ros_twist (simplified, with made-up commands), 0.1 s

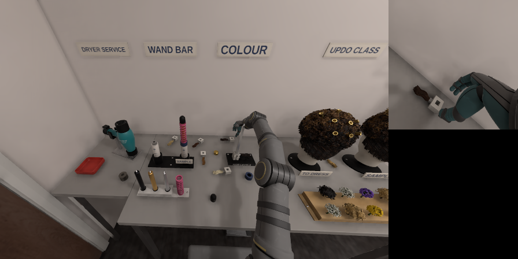R 708 -81 81, 8 18 -98, 100 2 9, 42, tips 13 12 105, 18 67 105, 4 67 106. Base. Camera 28 161 577, 82 3 -58, 3 -100 0

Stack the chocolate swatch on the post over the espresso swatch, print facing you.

twist: {linear: {x: 0.008, y: 0.013, z: -0.046}, angular: {x: 0.00, y: 0.00, z: 0.00}}
gripper: {position: 0.043}
thumb: {thumb_x: 0.000, thumb_y: 0.000, thumb_z: 0.000}
index: {index_x: 0.000, index_y: 0.000, index_z: 0.000}
middle: {middle_x: 0.000, middle_y: 0.000, middle_z: 0.000}
cmd_vel: {linear: {x: 0.000, y: 0.000}, angular: {z: 0.00}}
